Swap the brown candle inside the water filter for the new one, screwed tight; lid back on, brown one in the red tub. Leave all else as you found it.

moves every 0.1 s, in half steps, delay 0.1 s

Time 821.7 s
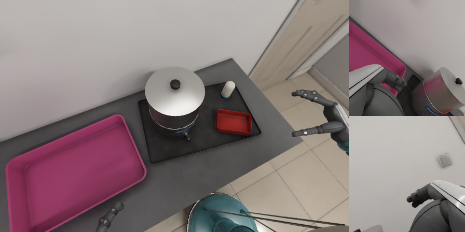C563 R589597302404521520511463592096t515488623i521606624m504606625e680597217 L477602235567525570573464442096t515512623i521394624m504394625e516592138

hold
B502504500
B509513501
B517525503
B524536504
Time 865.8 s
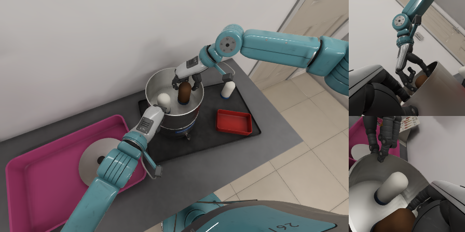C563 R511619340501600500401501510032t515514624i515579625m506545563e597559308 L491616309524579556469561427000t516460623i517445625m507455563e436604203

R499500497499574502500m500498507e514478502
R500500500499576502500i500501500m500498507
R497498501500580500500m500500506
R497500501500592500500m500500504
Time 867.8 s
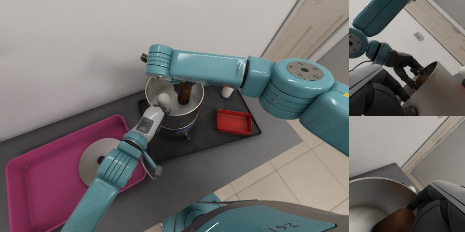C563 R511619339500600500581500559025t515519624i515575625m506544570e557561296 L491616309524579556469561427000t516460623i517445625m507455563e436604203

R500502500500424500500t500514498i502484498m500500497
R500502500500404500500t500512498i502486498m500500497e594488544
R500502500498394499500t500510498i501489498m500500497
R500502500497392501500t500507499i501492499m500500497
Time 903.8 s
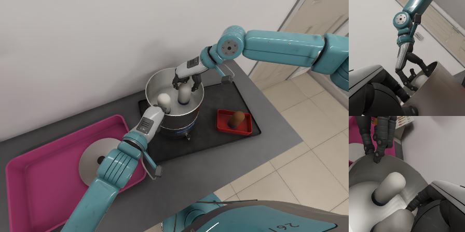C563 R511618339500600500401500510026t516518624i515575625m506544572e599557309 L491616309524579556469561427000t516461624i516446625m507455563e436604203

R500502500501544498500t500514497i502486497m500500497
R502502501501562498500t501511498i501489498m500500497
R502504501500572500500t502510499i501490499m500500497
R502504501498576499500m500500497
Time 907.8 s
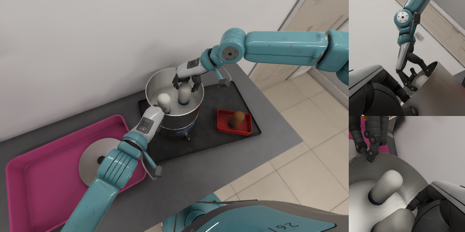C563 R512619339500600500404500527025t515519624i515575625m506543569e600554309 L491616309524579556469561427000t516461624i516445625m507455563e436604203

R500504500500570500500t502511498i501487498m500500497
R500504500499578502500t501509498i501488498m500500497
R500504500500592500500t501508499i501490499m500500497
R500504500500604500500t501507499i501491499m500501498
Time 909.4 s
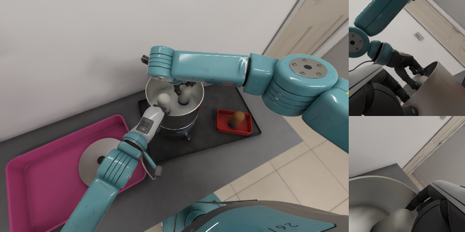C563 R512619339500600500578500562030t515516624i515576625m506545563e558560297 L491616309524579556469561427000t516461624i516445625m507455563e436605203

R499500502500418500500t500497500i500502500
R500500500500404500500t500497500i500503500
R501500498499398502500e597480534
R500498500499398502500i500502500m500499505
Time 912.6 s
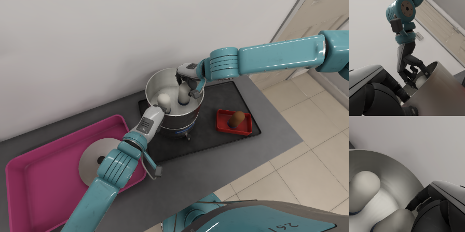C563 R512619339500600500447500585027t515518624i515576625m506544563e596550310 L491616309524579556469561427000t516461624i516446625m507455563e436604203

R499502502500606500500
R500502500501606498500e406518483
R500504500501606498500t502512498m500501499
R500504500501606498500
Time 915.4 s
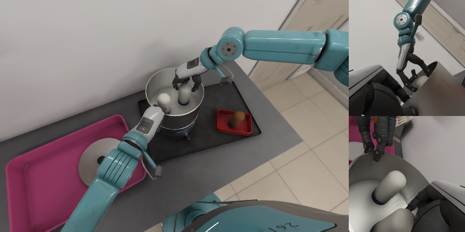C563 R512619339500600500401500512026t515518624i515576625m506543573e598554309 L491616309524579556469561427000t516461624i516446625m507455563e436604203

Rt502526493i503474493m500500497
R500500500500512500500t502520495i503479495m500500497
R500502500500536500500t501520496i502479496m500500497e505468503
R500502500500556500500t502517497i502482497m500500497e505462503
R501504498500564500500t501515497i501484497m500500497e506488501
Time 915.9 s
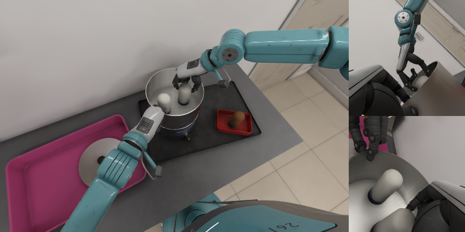C563 R512619339500600500404500528025t515519624i515575625m506544569e599551309 L491616309524579556469561427000t516461624i516446625m507455563e436604203

R501504498500566500500t501512498i501487498m500500497
R502504501498574499500t502508499i501491499m500500497
R502504501498588499500t502507499i501492499m500500497
R500504500500602500500t502506499i501493499
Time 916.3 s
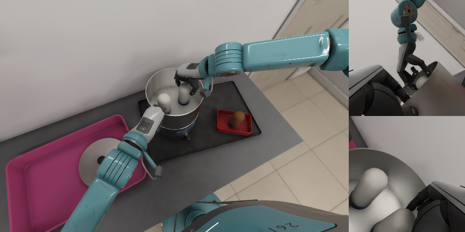C563 R512619339500600500430500571026t515518624i515575625m506544565e599550310 L491616309524579556469561427000t516461624i516446625m507455563e436604203

R500504500500608500500i500492499m500501498
R500502500501610498500t502508499i501491499
R500502500499610497500t502512499i501489499e402516483
R500504500501610498500i501489498
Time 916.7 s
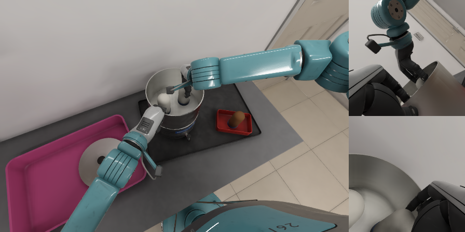C563 R512620339500600500499500600027t515517624i515575625m506545563e586555308 L491616309524579556469561427000t516461624i516446625m507455563e436604203

R500502500500608500500
R501504498498604499500t503511499i501493499
R499504497498588499500t503509499i500494499
R499504497499566497500t502506499i500496499
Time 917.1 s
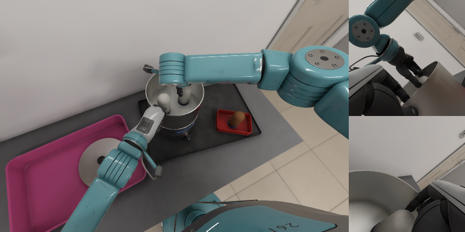C563 R512620340499600500567500574027t514517624i515574625m506545563e566559302 L491616309524579556469561427000t516461624i516446625m507455563e436604203

R501502498498534499500t501501500i500498500
R501502498498504499500t500499500i501500500
R500502500498472499500t500498500i500501500e527492517
R498502499500446500500t500498500i500501500
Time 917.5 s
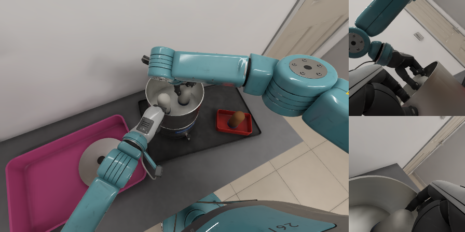C563 R512620339500600500579500561029t514516624i515575625m506545563e558560297 L491616309524579556469561427000t516461624i516446625m507455563e436604203

R500502500500422500500t500497500i500502500
R500500500500408500500t500496500i500505500m500499503e588478539
R501500498498402499500t501498500m500500506
R501500498498400499500m500499507
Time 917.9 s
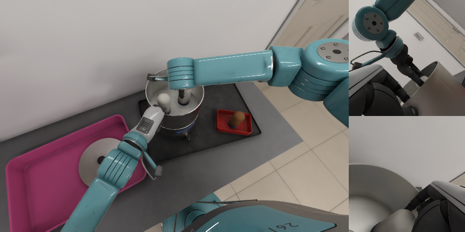C563 R511620339500600501532499595034t513512624i515579625m506544565e572557305 L491616309524579556469561427000t516461624i516446625m507455563e436604203

R500500500497400501500m500500506
R500498500499400502500m500500505e584482513
R500500500499400502500
R500500500499404502500m500500502
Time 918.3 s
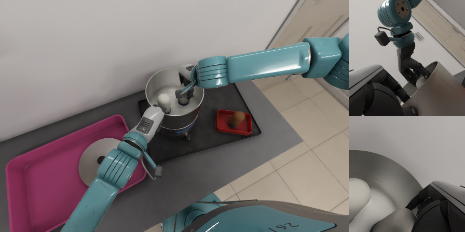C563 R512620339501600500461500592035t514512624i515581625m506544572e590553309 L491616309524579556469561427000t516461624i516446625m507455563e436604203

R499500502497412501500t501501500e539482501
R499498502498420499500m500500501e517474501
R498498504500426500500
R498500504499432502500
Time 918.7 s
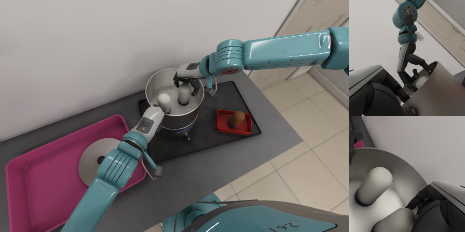C563 R512620339501600500414501551035t515512624i515581625m506544574e599549310 L491616309524579556469561427000t516461624i516446625m507455563e436604203

R498498504499434502500i500499500
R500500500500434500500t500505500i500495500
R499500497500436500500
R499500497499452502500t500505500i500495500
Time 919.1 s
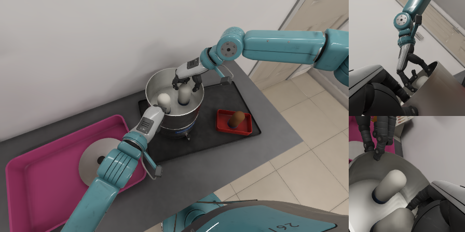C563 R512620339501600500400501506031t515515624i515578625m506544574e598554309 L491616309524579556469561427000t516461624i516446625m507455563e436604203

Rt500504500i501500500
Rt500507499i501492499m500500499
Rt501522495i502477495m500500497
Rt503534490i504465489
R500500500501504498500t504536488i505463487m500500497
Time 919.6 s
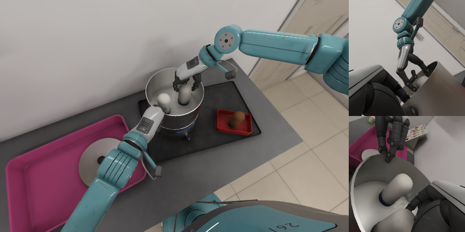C563 R512620339500600500400500491026t515519624i515576625m506544573e595558309 L491616309524579556469561427000t516461624i516446625m507455563e436604203

R501502503501522498500t504538487i506462486m500500497
R501502503500544500500t503536489i505464488m500500497e522470504
R501502503502558501500t502532490i506467490m500500497
R502504501500564500500t501529492i505471492m500500497
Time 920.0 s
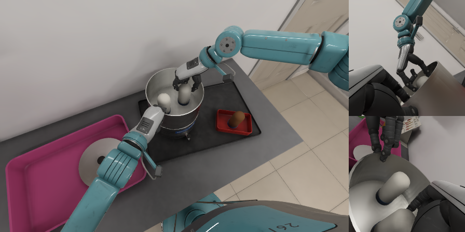C563 R512620339500600500400500507025t516519624i514575625m506544569e598555309 L491616309524579556469561427000t516461624i516445625m507455563e436604203

R501504498498566499500t500523494i502476494m500500497e505478503
R501504498498570499500t502521495i501478495m500500497e504514500
R500504500500572500500t503520495i502479495m500500497
R501502503502568501500t503519496i502480496m500501498
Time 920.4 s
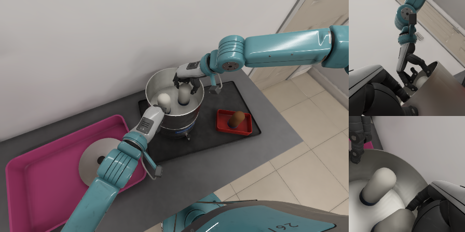C563 R511620339501600500414501551025t514519624i515575625m506544565e600550310 L491616309524579556469561427000t516461624i516445625m507455563e436605203

R501502503500556500500t505520496i501479495m500501498
R501502503500536500500t506523495i501476494
Rt508525494i501475493
Rt509526494
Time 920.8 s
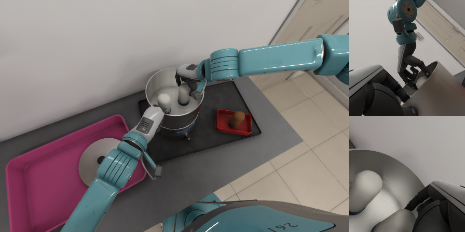C563 R511620339499600500439500579026t511518624i517575625m506545563e597553309 L491616309524579556469561427000t516460624i516445625m507455563e436605203

hold
Rt510526494
R503502504498518499500
R503502504498546499500i502476494
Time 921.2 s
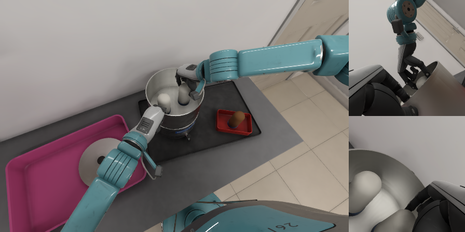C563 R511620339500600500440499580026t511518624i516575625m506545562e597553309 L491616309524579556469561427000t516461624i516445625m507455563e436605203

R502502501501550498500
R500502500500530500500
R500502500
R500502500500504500500t512526494
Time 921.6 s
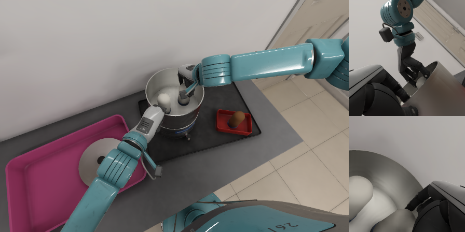C563 R511620339500600500462500592026t511518624i516574625m506545562e593555309 L491616309524579556469561427000t516460624i516445625m507455563e436605203

R500502500
hold
R500502500500510500500
R500502500498546499500t513526494i501477494
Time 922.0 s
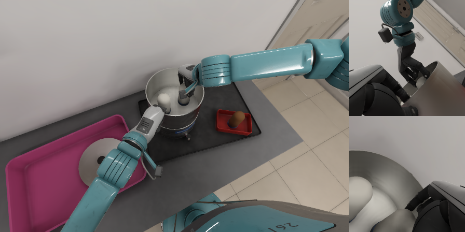C563 R511620339500600500462500593026t511518624i516574625m506545562e592555309 L491616309524579556469561427000t516461624i516446625m507455563e436605203

R500502500498580499500e434508491
R498502499500564500500t515525494i501478494
R500500500503530499500
Rt520524495i499480495
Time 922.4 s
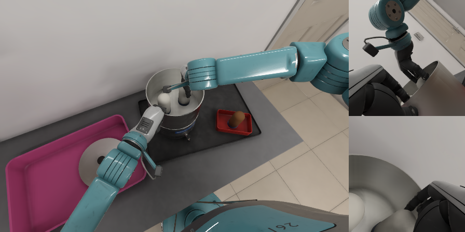C563 R511620339500600500498500600025t506519623i517573625m506545562e584556308 L491616309524579556469561427000t515460623i516445625m507455563e436604203

Rt520523495
Ri499481495
Rt519522496i500482496
R494500499500506500500t516520496i501485497
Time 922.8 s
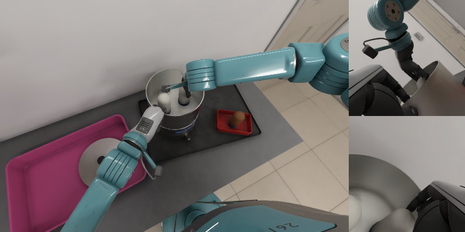C563 R512620339500600500501500600025t509519624i515573625m506545562e584556308 L491616309523579556469561427000t515461623i516446625m507455563e436604203

R492500498500520500500t515519496i501486497
R492502498499534502500
R491500500499528502500t515518497
Rt517519496i501485497
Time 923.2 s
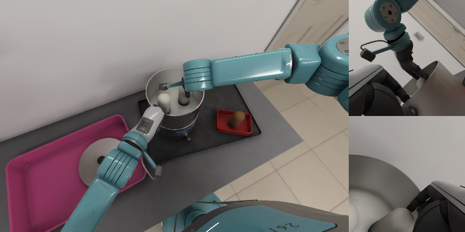C563 R513620339501600500513500599025t508519624i515573625m506545562e581557307 L491616309523579556469561427000t515461623i516446625m507455563e436604203

hold
hold
Rt504510498
Rt499502500i500497500
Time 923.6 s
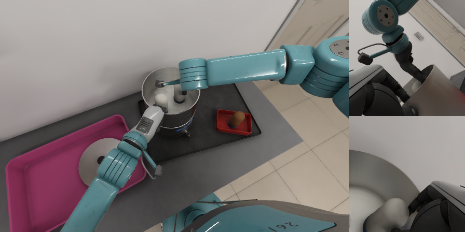C563 R512620340500600500518500598011t522530622i515566624m506545562e579557307 L491616309524579556469561427000t516461624i516445625m507455563e436605203

Rt496495501i499505501
Rt496494501i499506501
Rt498494501i500506500
Rt499495500i500505500
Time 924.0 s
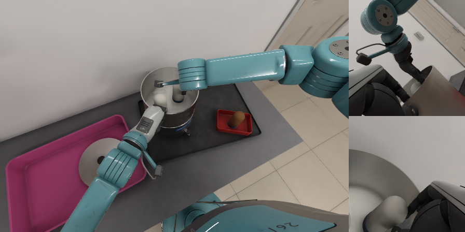C563 R512620339500600500519500598013t519528623i515568625m506545562e579557307 L491616309524580556469561427000t516461624i516445625m507455563e436605203

Rt500496500i500504500
Rt499493501i500507501m500499504
Rt498492501m500499506
Rm500500506
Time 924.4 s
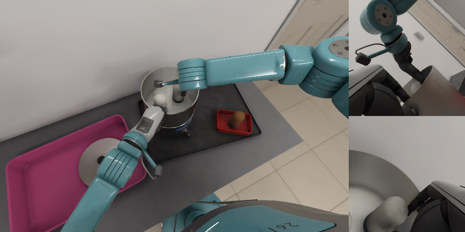C563 R511620339500600500518500598022t518522623i514575625m506545563e579557307 L491616309524579556469561427000t516461624i516445625m507455563e436605203

Rt498496501m500500506
Rm500500506
Rt499499500
R496494503t499495500i500504500
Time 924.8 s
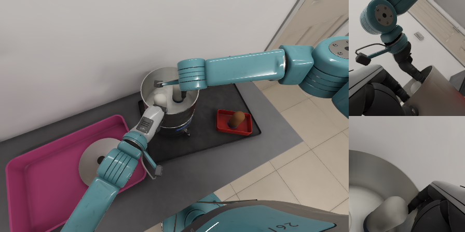C563 R511620339500600500518500598031t516515624i515578626m506544572e579557307 L491616309524580556469561427000t516461624i516445625m507455563e436605203

R490484507500498500500t499493500i500507500
R488478508500482500500
R491478505500458500500
R498478504500438500500e553476514
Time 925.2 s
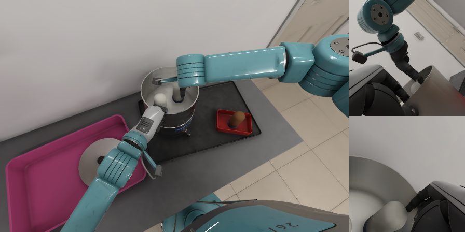C563 R510617340500600500513500599039t515510625i515584626m506544574e578556307 L491616309524579556469561427000t516461624i516445625m507455563e436605203

R499478502500426500500e565474512
R500478500500420500500e566478509
R501478498499418502500e564484505
R501478498499418502500e554484503
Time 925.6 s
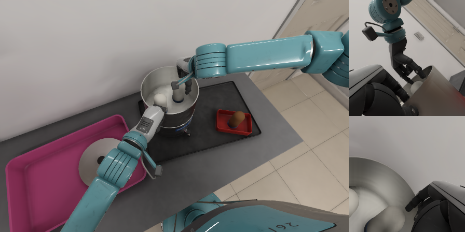C563 R509613341501600500464500593041t515509625i515585626m506544574e590551309 L491616309524580556469561427000t516461624i516445625m507455563e436605203

R500476500500418500500
R499478502500420500500
R499478502499424502500
R500482500499434502500
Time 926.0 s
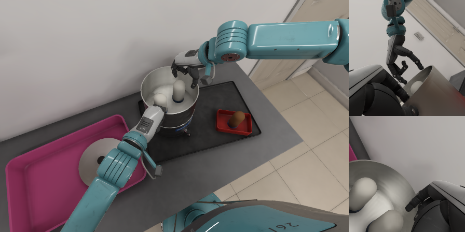C563 R509608341501600500418501557041t515509625i515585626m506544574e599548310 L491616309524579556469561427000t516461624i516445625m507455563e436605203

R500488500500452500500
R501494498500470500500
hold
hold
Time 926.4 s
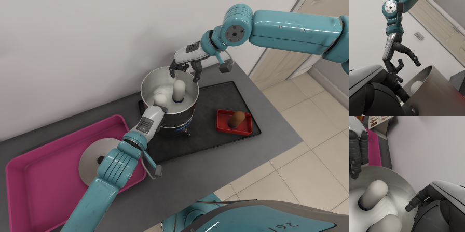C563 R509605341500600500403500524041t515509625i515585626m506544574e599550310 L491616309524580556469561427000t516461624i516445625m507455563e436605203

hold
hold
Lt500487495
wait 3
Ri501501500m500500501
Rt500495501i502506501m499500512
Rt500488500i504513500m498509532
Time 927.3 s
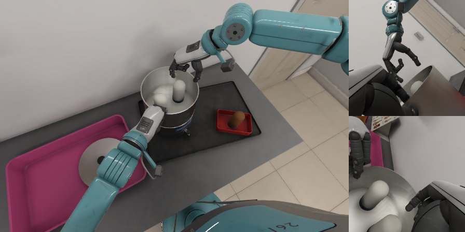C563 R510605341500600500403500523042t515508625i515586626m506544575e599550310 L491616309524579556469561427000t516461623i516445625m507455563e436605203

Rt500483499i505514500m498538547
Rt501485498i504514498m498559537
Ri503508498m500552517
Rt500496499m500526501
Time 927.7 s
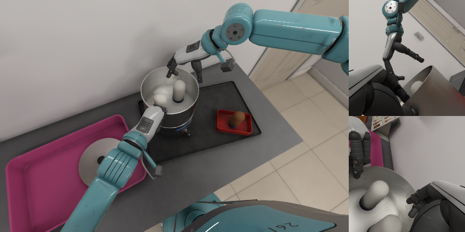C563 R510605341500600500403500523091t515490624i520604625m504589626e599550310 L491616309524579556469561427000t516461623i516445625m507455563e436605203

Rm500510499
hold
R500502500t500505501i500496500m500494500
R496506503t500511501i500491500m500488500
R494508504t500513501i500492499m500488500
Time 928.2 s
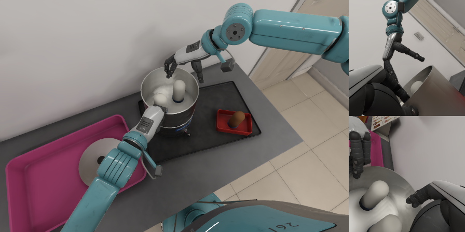C563 R510605341500600500403500523096t515489623i521601626m504604625e599550310 L491616309524579556469561427000t516461623i516445625m507455563e436605203

R492508503t500513500i500494498m500488500
R490508502t500512500i500493499m500488500
R492508503t500501500i500499500m500498500
R492508503501500498500t500511500i500491500m500497500
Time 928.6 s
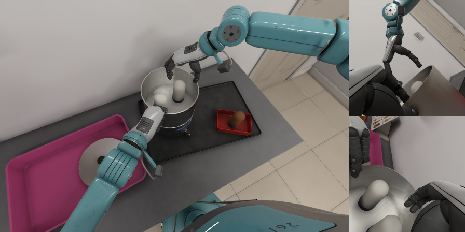C563 R508607341500600500403500523068t515505624i521590625m504587625e597551309 L491616309524579556469561427000t516461623i516445625m507455563e436605203

R494508504t500502500i500497500m500498500
R494512504t500504500i500495500m500495500
R495518502t500510500i500493500m500495500
R496526500t501523497i500484499m500492499
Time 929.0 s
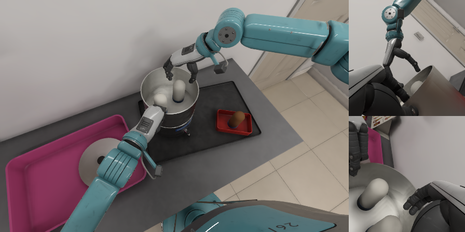C563 R507609342501600500403501523058t515510624i521584625m504584625e595552309 L491616309524579556469561427000t516461623i516445625m507455563e436605203

R499530502t500502500i500498500m500498500
R499530502t500491500i500505500m500502500
R500530500e496510498
R501532498i500504500e496510498 Lt499487495i504521490
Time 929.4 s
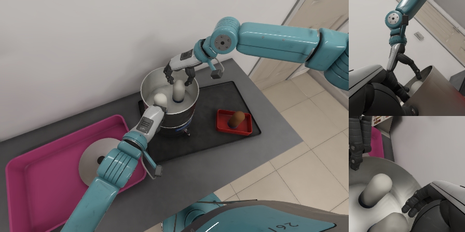C563 R506615343501600500403501523045t516518624i521578625m504580625e594556309 L491616309524579556469561427000t516461623i516445625m507455563e436605203

R500528500e496512498
R500520500
R498510499
hold
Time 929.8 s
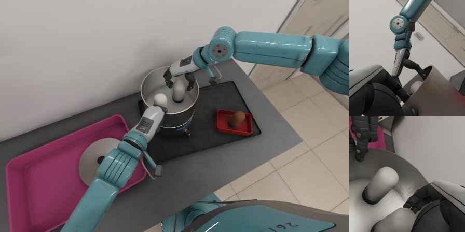C563 R506620342501600500403501523055t515512624i521582625m504582625e593558309 L491616309524579556469561427000t516461623i516445625m507455563e436605203

hold
Rt500506500i500494500m500495500
Ri500490500m500490500
Rt500506500i500495500m500495500
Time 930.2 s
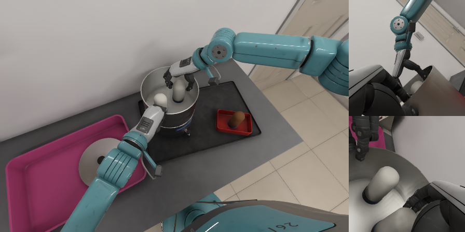C563 R506621342501600500403501523049t515514624i521579625m504579625e593558309 L491616309524579556469561427000t516461623i516445625m507455563e436605203

Rt500504500i500501500m500495500
Rt500505500i500496500m500498500
Rt501519496i500485497m500493498
Rt503533490i499476494m500489496
Rt503535488i499475493m501488496
Rt503534489m501487496
Rt503531491i499477494m501488497
Rt502528492i499479495m500489497
Rt502524494i499482496m500490498
Rt502520495i499484497m500492498
Rt501518496i500486497m501493498
Rt501516497i500487498m501494499
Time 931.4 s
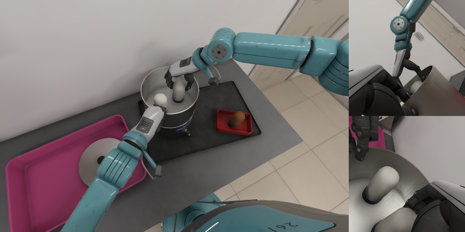C563 R506621342501600500403501523040t515519624i521575625m504574625e593558309 L491616309524579556469561427000t516461623i516445625m507455563e436605203

R502500501500512500500t501515498i500488498
R502500501500536500500t501516497
R502500501500542500500t502518496i499487497m500493498
R502500501502526501500
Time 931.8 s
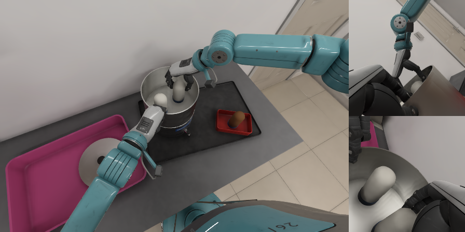C563 R506621342500600500407500537040t511519624i523574625m505574626e594557309 L491616309524579556469561427000t516461623i516445625m507455563e436605203

Rt508517497i498489498
Rt511518497i498489498
Rt512520497i498488498m499492498
R503500504500506500500t512520496
R503500504500520500500t512520496
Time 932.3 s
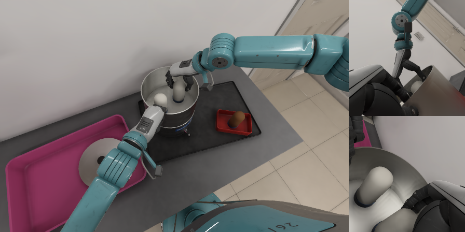C563 R506621342500600501410500543040t510518624i523573625m505574625e594556309 L491616309524579556469561427000t516461623i516445625m507455563e436605203

R503500504500534500500t513519496
R501500503500528500500
Rt514518496i497488497m500494498
Rt512517497i497489498
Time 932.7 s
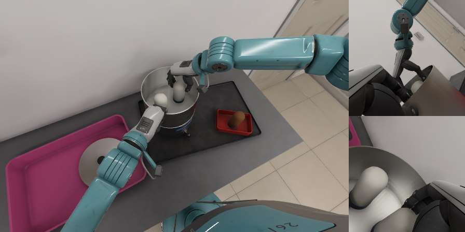C563 R506621342500600500417500556040t512518624i523573626m504573625e594555309 L491616309524579556469561427000t516461623i517445625m507455563e436605203

hold
Rt511518497
Rt505509499i498494499m500497499 Lt499493498i502511496
Rt499500500i500500499m500499500 L501500498t501500500i500501500
Rt499499500i500501500m500501500 Lt500501500i500499500
Rt500499500i500502500m500502500 Lt500502500i500499500
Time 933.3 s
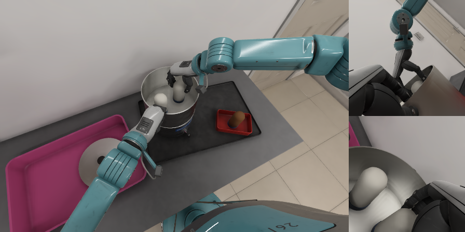C563 R506621342500600500418500557042t513516624i523574625m503573625e594555309 L491616309524579556469561427000t516461624i516443625m507455563e436605203

Rt500498500i500502500m500503500 Lt500503500i500500499
Rt500498500i500502500m500503500 Lt500503500i500499499
Rt501495500i499506500m500506500 Lt500504500i500498499
Rt501497500i499505500m501505500
